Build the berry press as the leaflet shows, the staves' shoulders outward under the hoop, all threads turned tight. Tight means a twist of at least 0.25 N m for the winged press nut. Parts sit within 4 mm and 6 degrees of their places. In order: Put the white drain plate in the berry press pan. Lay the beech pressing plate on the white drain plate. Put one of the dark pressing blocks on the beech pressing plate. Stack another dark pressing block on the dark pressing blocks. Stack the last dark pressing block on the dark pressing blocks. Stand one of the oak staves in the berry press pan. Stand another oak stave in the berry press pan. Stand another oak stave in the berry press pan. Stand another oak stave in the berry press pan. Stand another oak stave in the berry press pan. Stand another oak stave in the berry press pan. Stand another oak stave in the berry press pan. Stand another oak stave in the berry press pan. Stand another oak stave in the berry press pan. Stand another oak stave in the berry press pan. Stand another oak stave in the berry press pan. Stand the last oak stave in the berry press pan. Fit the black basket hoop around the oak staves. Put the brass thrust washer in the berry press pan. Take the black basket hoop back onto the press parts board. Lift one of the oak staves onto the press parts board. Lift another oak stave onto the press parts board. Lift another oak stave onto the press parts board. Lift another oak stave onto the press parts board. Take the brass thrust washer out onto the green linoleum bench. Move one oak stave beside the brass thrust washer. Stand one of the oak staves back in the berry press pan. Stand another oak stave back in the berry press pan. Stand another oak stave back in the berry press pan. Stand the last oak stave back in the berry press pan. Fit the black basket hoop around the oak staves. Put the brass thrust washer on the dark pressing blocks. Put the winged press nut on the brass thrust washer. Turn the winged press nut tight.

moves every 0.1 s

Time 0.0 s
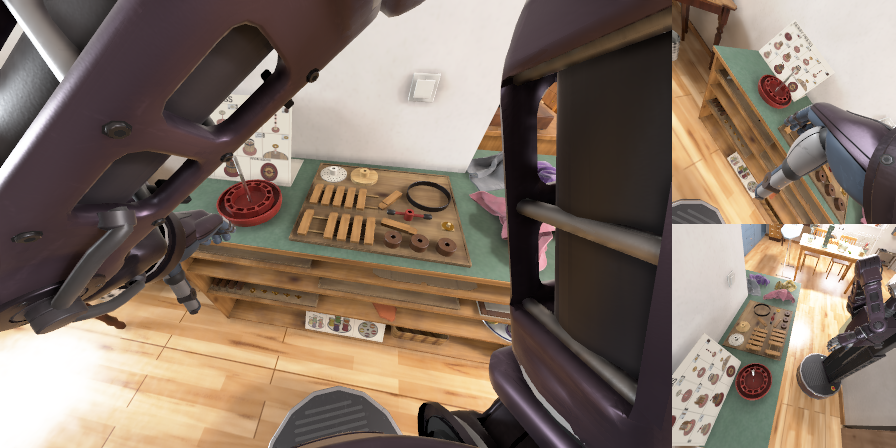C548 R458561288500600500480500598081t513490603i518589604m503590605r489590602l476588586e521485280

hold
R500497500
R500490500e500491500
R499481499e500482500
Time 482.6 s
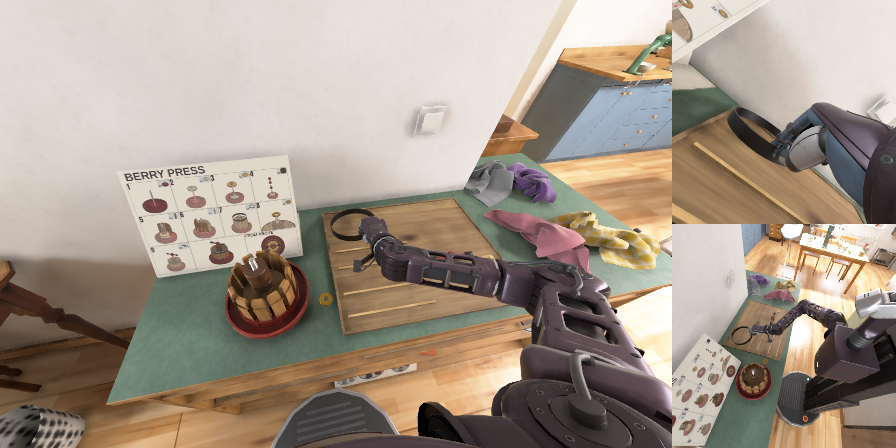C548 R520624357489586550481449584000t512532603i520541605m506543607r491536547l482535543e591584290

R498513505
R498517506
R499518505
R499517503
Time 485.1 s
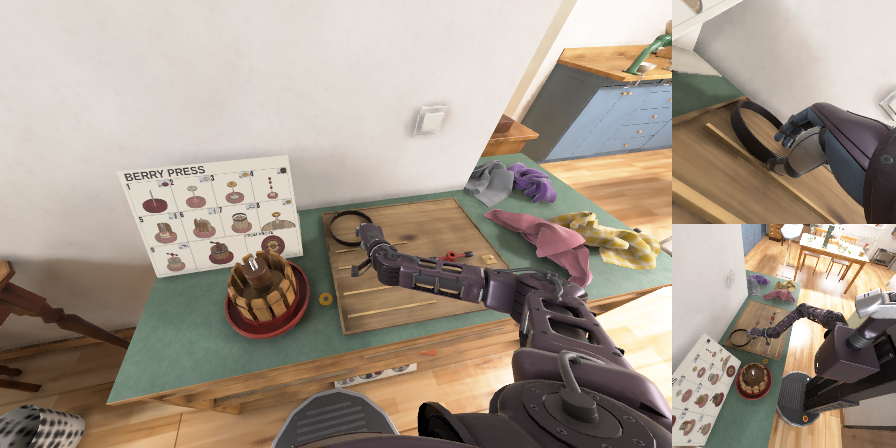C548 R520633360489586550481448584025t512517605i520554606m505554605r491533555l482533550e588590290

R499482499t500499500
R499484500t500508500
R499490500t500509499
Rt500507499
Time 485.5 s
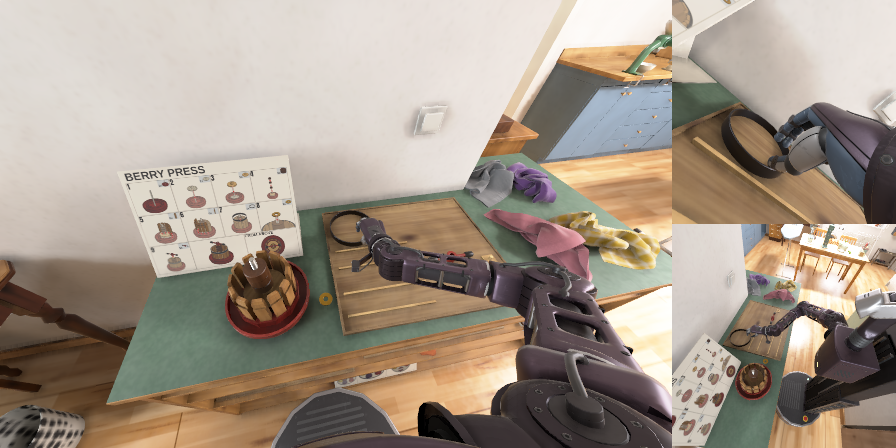C548 R520628360489586550481448584019t512523605i520554606m505554605r491533555l482533550e589586291

R499498499
R499499499
Rt500501500
hold
Re500510492
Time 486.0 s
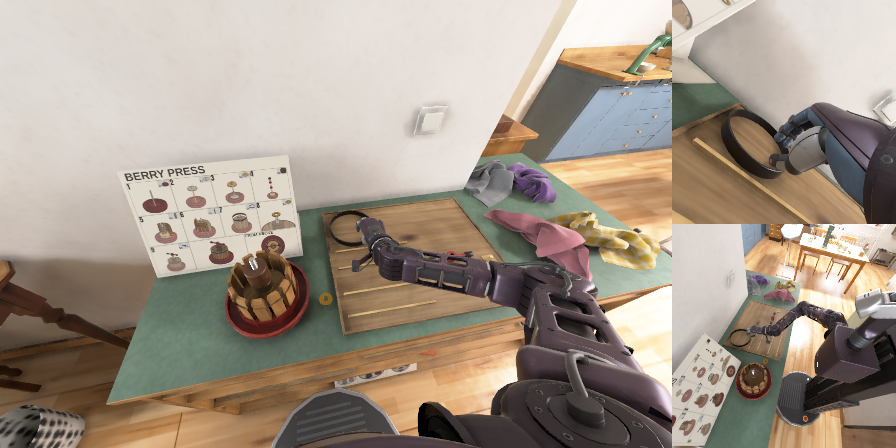C548 R520628360489586550481448584017t513525605i520554606m505554605r491533555l482533550e589586291

Re498520485
Re496527481
Re494528480
Re492528480
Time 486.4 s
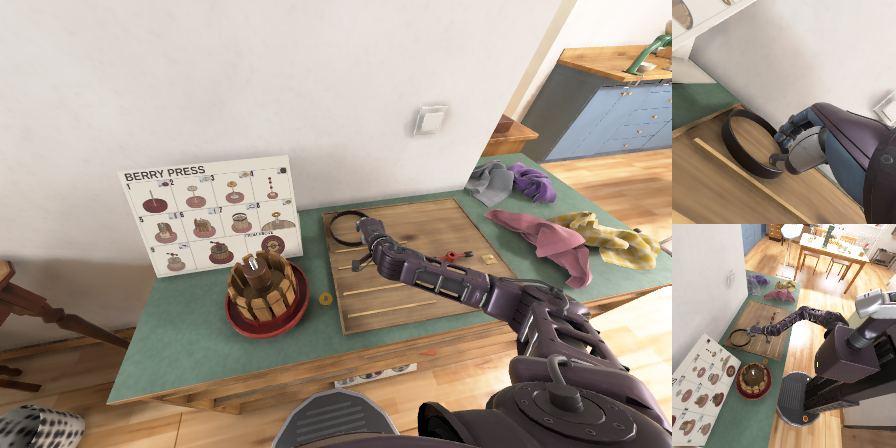C548 R520628360489586550481449584016t513525605i520554606m505554605r491533555l482533550e588595285

Re489528479
Re486529478
Re483529478
R499499500e480528478
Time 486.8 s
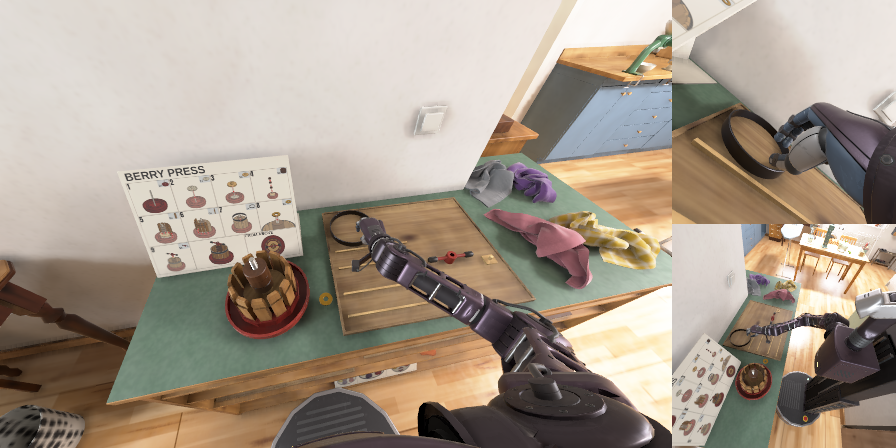C548 R520628360489586550481449584016t513525605i520554606m505554605r491533555l482533550e583606277

Re482522482
R499500500
hold
hold
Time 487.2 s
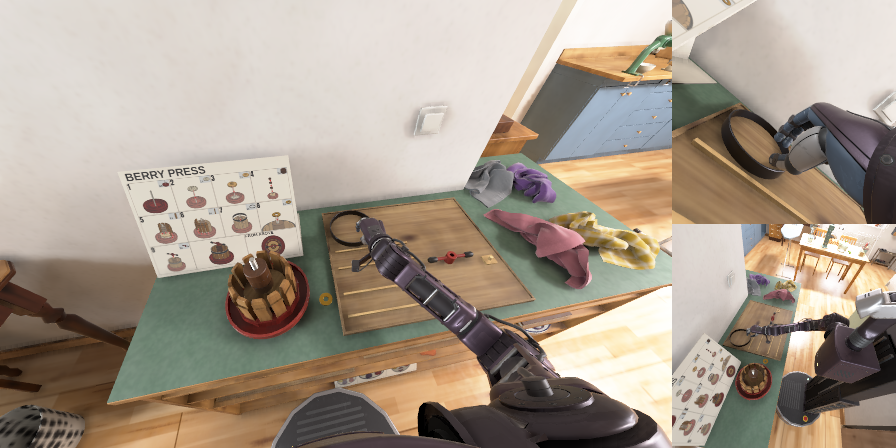C548 R520628360489586550481449584016t513525605i520554606m505554605r491533555l482533550e578611273

hold
R499492499500499500500
R500482500500497500500
R501468501500495500500
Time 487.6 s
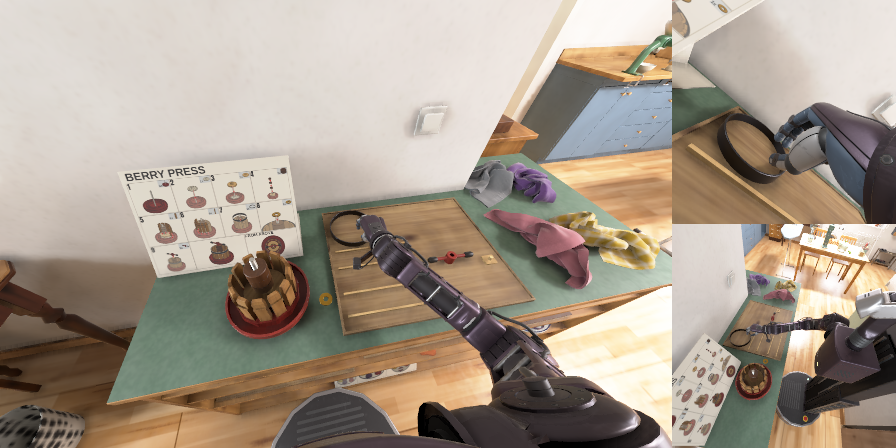C548 R520624360488586550479449583016t513525605i520554606m505554605r491533555l482533550e580610274

R502456502500494500500
R503446502500492500500
R504444503500489500500
R506461504500483500500
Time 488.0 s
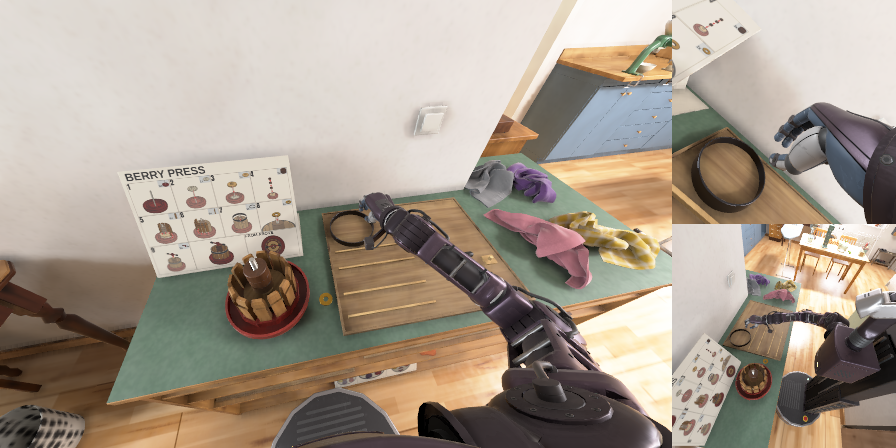C548 R521605361482586548469449580016t513525605i520554606m505554605r491533555l482533550e587600281

R509483506500479500500
R510507507500478500500
R509522506500478500500
R507530505500478501500
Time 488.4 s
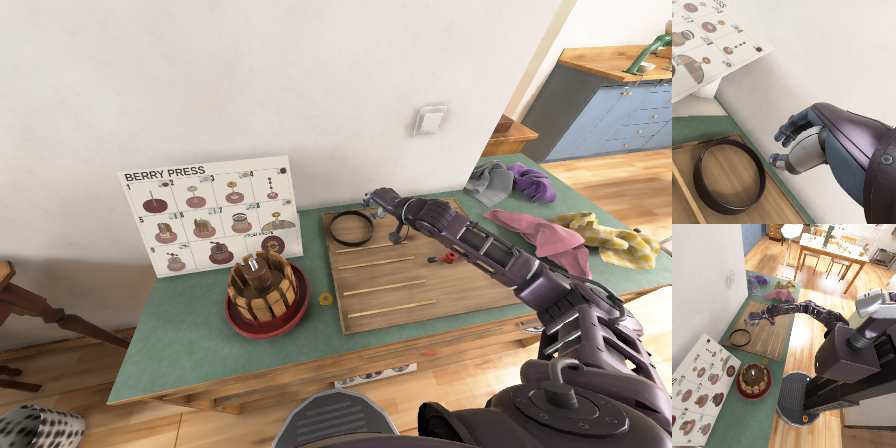C548 R524608364469586541447449568016t513525605i520554606m505554605r491533555l482533550e596586283

R508529506500481501500
R510526507500486501500e504478511
R509523507500489500500e497496507
R505521504500489500500e491516502
